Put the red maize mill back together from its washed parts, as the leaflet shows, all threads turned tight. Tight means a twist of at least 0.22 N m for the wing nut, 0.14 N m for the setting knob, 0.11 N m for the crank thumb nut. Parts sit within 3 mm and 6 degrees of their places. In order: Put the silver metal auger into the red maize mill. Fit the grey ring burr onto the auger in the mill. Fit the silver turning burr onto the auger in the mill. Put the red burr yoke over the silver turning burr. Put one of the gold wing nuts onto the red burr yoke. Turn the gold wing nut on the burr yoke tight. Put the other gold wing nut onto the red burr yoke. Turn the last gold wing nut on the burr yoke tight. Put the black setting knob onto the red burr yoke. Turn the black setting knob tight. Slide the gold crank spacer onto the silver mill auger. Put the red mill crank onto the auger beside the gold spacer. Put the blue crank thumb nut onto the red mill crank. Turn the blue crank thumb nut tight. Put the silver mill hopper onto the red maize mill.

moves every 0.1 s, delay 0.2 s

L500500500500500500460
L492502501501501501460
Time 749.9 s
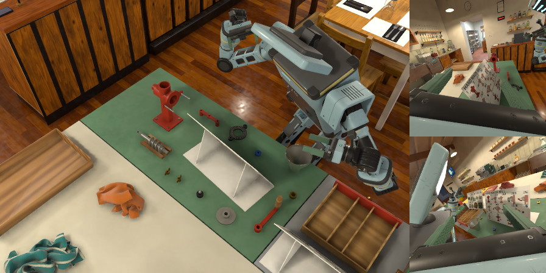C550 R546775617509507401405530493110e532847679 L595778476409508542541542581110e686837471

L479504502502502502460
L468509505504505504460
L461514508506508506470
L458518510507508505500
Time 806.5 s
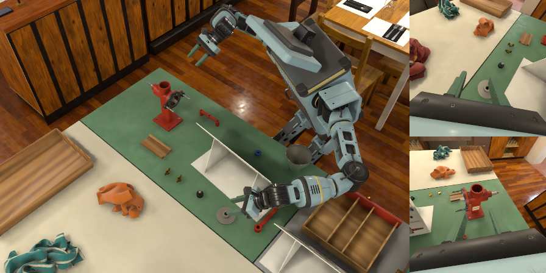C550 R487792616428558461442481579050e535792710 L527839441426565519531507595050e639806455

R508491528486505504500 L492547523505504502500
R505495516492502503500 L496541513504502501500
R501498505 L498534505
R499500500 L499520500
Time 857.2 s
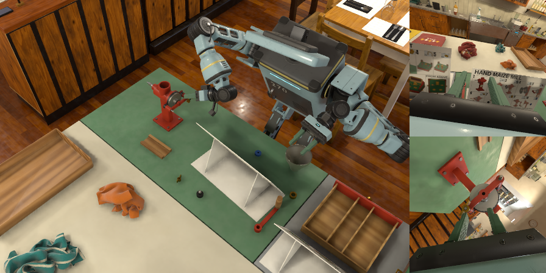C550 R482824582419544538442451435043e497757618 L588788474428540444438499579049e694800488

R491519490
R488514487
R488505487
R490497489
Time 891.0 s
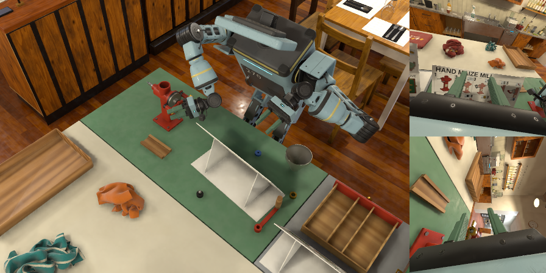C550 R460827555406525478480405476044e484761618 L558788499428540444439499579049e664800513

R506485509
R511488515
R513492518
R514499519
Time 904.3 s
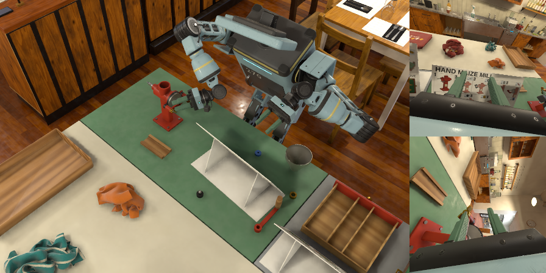C550 R466822564405524477481404477044e482759622 L558788500428540444439499579049e664800513

R498510500
hold
R499502500
R499501500
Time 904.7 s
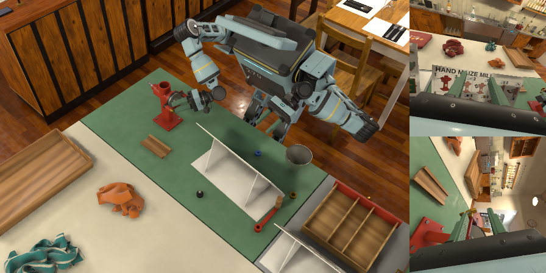C550 R466825564405525478481405477043e481761621 L558788500428540444439499579049e664800513

hold
hold
R498503499
R497506499
R497506499
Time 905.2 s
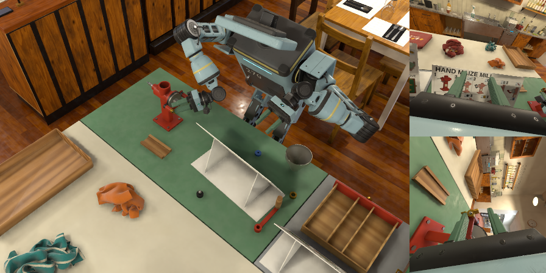C550 R465826564405525479480405477043e481761621 L558788500428540444439499579049e664800513

hold
hold
hold
R498503499
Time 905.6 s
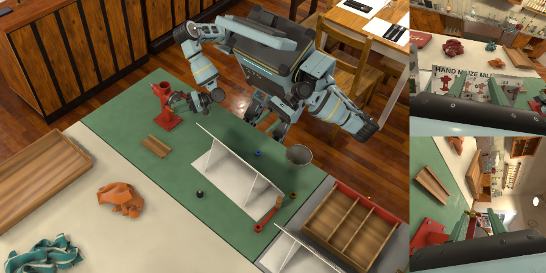C550 R465827564406525479480405477044e481762621 L558788500428540444439499579049e664800513

R497506498
hold
hold
hold
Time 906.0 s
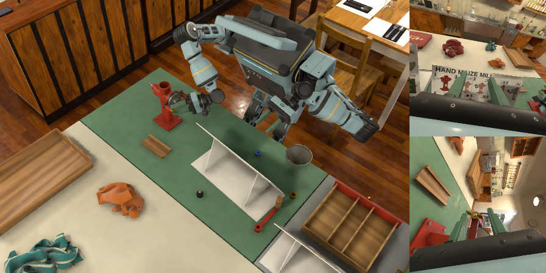C550 R464829563405525479480405476044e481763620 L558788500428540444439499579049e664800513

R498503499
R497505498
R498504498
R499502499
hold
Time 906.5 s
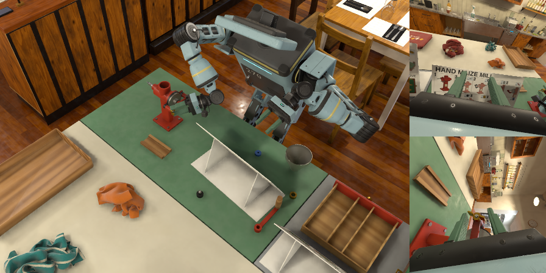C550 R463830563405525479481405477044e481764620 L558788500428540444439499579049e664800513

hold
R503497502
R506494503
R504494501
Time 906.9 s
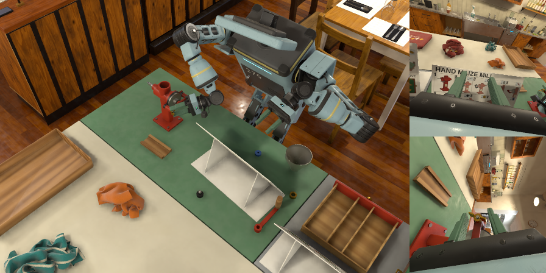C550 R464830563406525479480405477044e481764620 L558788500428540444439499579049e664800513

R501495498
R499497497
hold
hold
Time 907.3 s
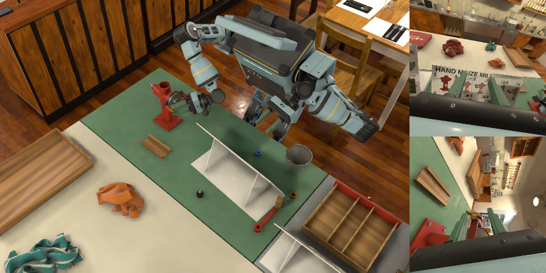C550 R465828563406525479480405476044e481763620 L558788500428540444439499579049e664800513

hold
R498500498
R497501496
R496501495
R495502495500499500500
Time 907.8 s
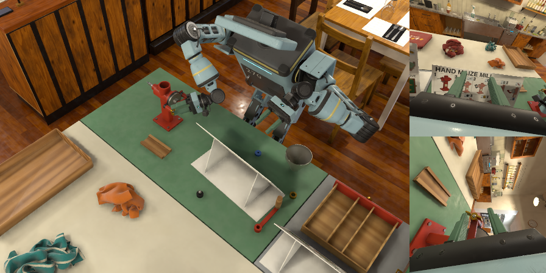C550 R464828562406525479480405476044e481763620 L558788500428540444439499579049e664800513

R495502496
R496501496
R497501496
R497502495
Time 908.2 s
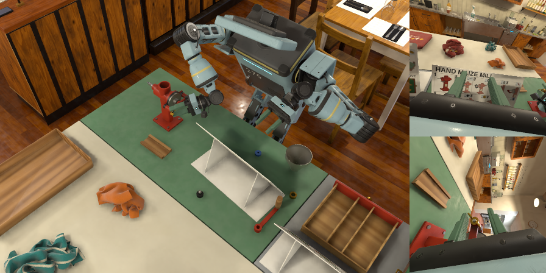C550 R462829560406525478480405476044e481764620 L558788500428540444439499579049e664800513

R497502496
R496500496
R496498496
R496497496
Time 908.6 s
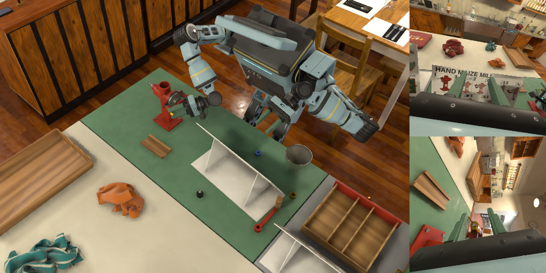C550 R461829558406525478481405476044e481764619 L558788500428540444439499579049e664800513

R497497496
R497498496
R496498496
R496498496
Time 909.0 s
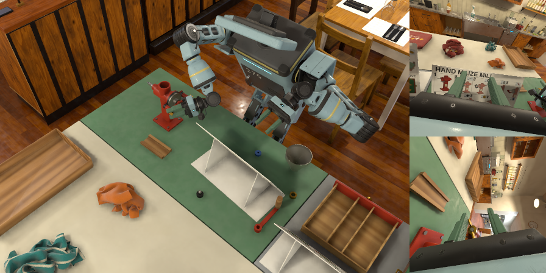C550 R459828557406525478480405476044e481764619 L558788500428540444439499579049e664800513

R497496497
R498494498
R498492498499500500500
R498492498
